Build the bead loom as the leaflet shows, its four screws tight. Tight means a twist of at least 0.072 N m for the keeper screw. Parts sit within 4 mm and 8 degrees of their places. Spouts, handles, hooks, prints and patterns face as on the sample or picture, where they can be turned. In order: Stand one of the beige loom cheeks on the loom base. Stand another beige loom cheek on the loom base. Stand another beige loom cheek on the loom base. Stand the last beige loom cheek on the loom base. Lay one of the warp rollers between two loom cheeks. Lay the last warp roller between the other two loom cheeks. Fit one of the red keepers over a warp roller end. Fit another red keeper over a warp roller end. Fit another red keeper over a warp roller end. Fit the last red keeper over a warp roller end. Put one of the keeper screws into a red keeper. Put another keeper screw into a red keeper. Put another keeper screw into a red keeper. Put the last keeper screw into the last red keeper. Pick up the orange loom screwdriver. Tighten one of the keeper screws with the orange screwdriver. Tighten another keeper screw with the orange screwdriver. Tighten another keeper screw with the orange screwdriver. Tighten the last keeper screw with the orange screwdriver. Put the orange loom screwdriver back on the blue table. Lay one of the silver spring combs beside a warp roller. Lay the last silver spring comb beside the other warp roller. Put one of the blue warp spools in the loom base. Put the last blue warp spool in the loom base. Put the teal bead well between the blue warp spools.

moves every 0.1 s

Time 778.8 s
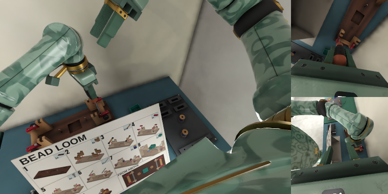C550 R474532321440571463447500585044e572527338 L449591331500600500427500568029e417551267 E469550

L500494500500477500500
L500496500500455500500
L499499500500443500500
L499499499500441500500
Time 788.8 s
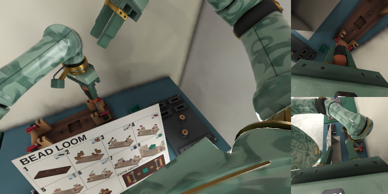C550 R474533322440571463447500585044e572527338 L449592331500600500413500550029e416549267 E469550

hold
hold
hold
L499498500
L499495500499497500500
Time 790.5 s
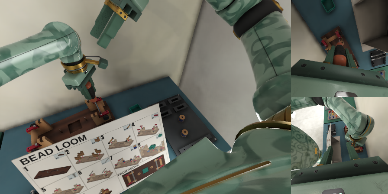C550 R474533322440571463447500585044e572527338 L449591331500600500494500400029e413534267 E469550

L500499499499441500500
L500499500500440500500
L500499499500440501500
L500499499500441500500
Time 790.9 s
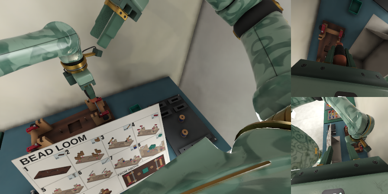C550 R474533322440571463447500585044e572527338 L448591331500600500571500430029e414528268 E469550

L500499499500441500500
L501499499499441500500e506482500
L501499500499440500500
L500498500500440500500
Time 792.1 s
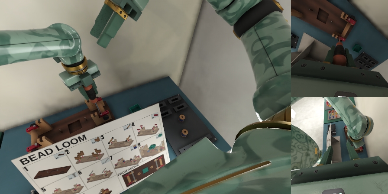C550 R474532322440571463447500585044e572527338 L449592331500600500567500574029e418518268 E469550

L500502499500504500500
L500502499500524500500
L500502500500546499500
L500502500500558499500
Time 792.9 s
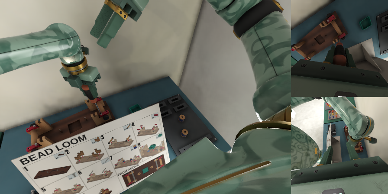C550 R474532322440571463447500585044e572527338 L448592331500600500594500467029e415527268 E469550

L501502499501558499500
L501502499500545499500
L501502499500531500500
L500499500500499500500
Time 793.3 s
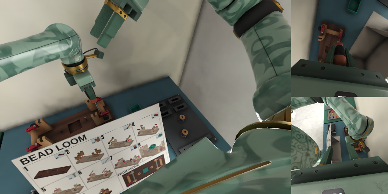C550 R474532322440571463447500585044e572527338 L449592331500600500556500417029e414532268 E469550

hold
hold
hold
hold
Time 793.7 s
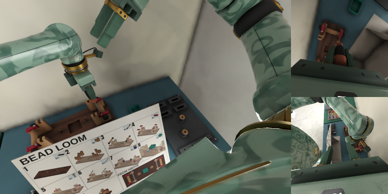C550 R474532321440571463447500585044e572527338 L449592331500600500564500423029e414531268 E469550

L501501499500524500500
L501502499500544500500
L501502499501535500500
L501502499500515500500
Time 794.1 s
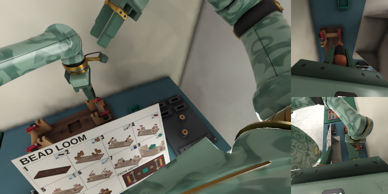C550 R474532322440571463447500585044e572527338 L449592331499600501527501404029e413534268 E469550

hold
hold
L500501500500496500500
L500498499500492500500
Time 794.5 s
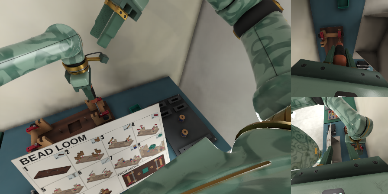C550 R474533322440571463447500585044e572527338 L449592331499600501528501404029e414534268 E469550

L499487499500493500500
L498475500500493500500
L493462502500478500500
L486456504500460500500
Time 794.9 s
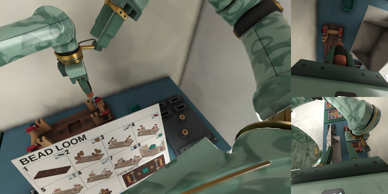C550 R474532321440571463447500585044e572527338 L447580332499600500552501414029e413527267 E469550

L476461506500450500500
L469472507500447500500
L464483505500446500500
L462491503500446500500
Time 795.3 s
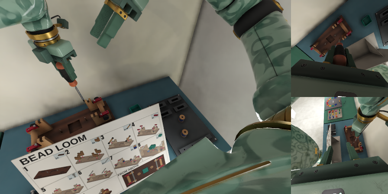C550 R474533321440571463447500585044e572527338 L434570334500600500597500474029e413516265 E469550

L463497500500446500500e492488491
L463500497500446500500e491487490
L465501494501446500500e487490488
L465502492501446500500e483498488
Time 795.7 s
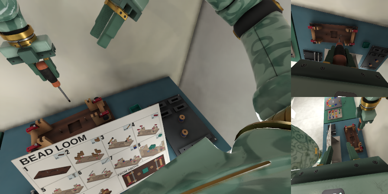C550 R474533322440571463447500585044e572527338 L420570333501600501591499541029e408512261 E469550

L466503490500446500500e483501488
L466503489500446499500e483500487
L467504488500446500500e484499485
L467504486501446500500e480503484
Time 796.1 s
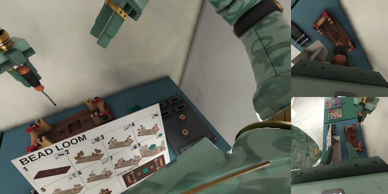C550 R474532321440571463447500585044e572527338 L406571329501600501536498593029e402512256 E469550

L466506484501446500500e481500483
L464508483501446500500
L462510481500446500500
L462514480500447500500
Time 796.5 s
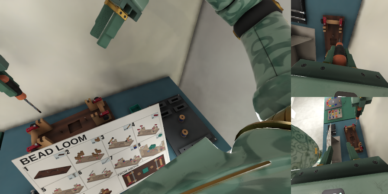C550 R474533322440571463447500585044e572527338 L391575322500600503460497591029e394512248 E469550

L465520481500456500500
L470526483500468500500
L481524488500483500500
L491518494500494501500
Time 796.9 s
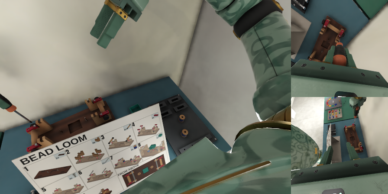C550 R474533322440571463447500585044e572527338 L378586315499600503421498562029e390514244 E469550

L498510498
hold
hold
hold
L500502499
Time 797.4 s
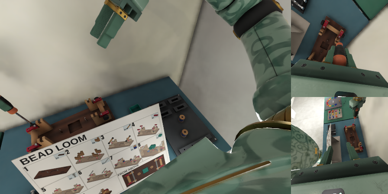C550 R474533322440571463447500585044e572527338 L378588315499600502421497561029e389516244 E469550

L500505499500500499500
L500506499
L500505499
L501505499
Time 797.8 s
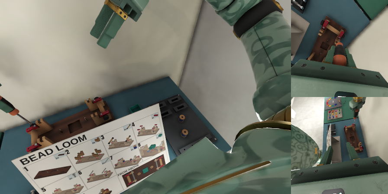C550 R474533322440571463447500585044e572527338 L378590314500600502421498561029e389517244 E469550

L501504499500503500500
L500502499500519501500
L500502499500537501500
L500502499500547501500e496508498
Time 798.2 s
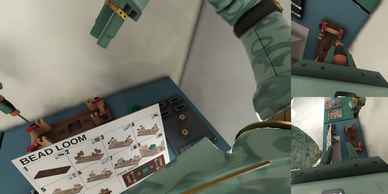C550 R474533322440571463447500585044e572527338 L378591314499600503439497580029e388519243 E469550

L500502499500550501500
L500502500500550501500
L499502500499547501500
L499502500500530500500
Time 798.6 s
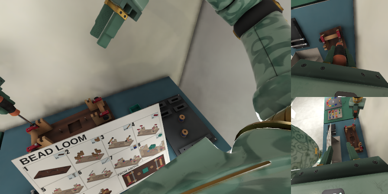C550 R474532322440571463447500585044e572527338 L378591314499600503504498600029e387522242 E469550

L499502499500512500500
hold
hold
L500502500500524500500
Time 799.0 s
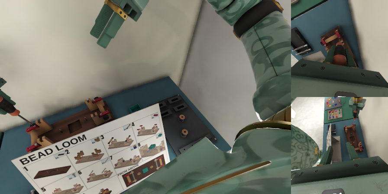C550 R474532322440571463447500585044e572527338 L378591314499600503515497599029e386523242 E469550

L500502500500548501500
L500502500500559501500e498509500
L500502500500560501500
L500502500500560501500
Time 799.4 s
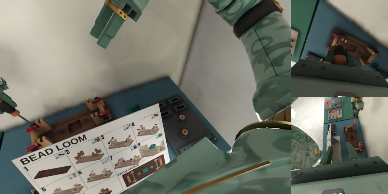C550 R474533322440571463447500585044e572527338 L378591314499600503578499562029e386527242 E469550

L500502500500560501500
L499502500500560500500
L500502500500560500500
L500502500500560501500
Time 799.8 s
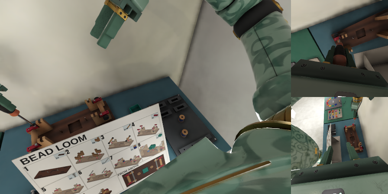C550 R474533322440571463447500585044e572527338 L378591314500600502598501482029e385532241 E469550

L501502500500561501500e499508499
L500502500500561501500
L500502500500560501500
L500502500500560500500
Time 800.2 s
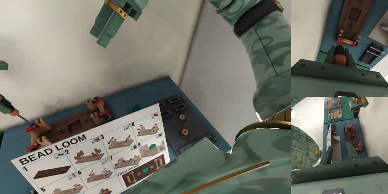C550 R474532321440571463447500585044e572527338 L378591314499600502551502414029e385535241 E469550

L500502500500560500500
L501502500500560501500
L501502500500560501500
L501502500500561501500e501507500
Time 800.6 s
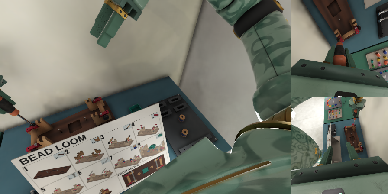C550 R474532321440571463447500585044e572527338 L378591314499600502468502405029e385539241 E469550

L500502500500561500500
L500502500500560501500
L501502499500560501500
L501501499500560501500
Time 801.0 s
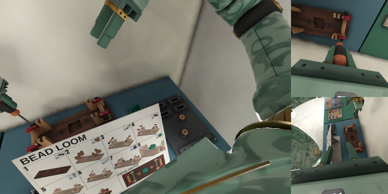C550 R474533322440571463447500585044e572527338 L378591314499600502407500462029e386542241 E469550

L500501500500556501500
L500501500500537500500
hold
L500501500500503500500
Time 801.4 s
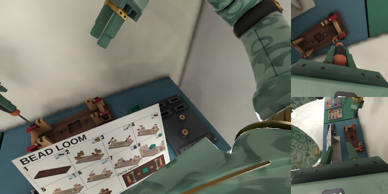C550 R474533322440571463447500585044e572527338 L378591314500600502401499514029e386545241 E469550

hold
hold
L501498500
L501495500500496501500
L501494500500476500500
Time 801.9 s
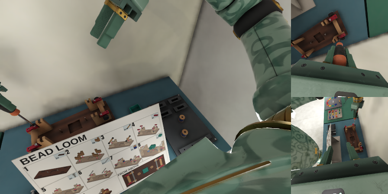C550 R474533322440571463447500585044e572527338 L378591314499600502401499513029e386544241 E469550

L500496499500455499500
L500499499500444499500
L500499500501441499500e497488499
L500499500501440499500
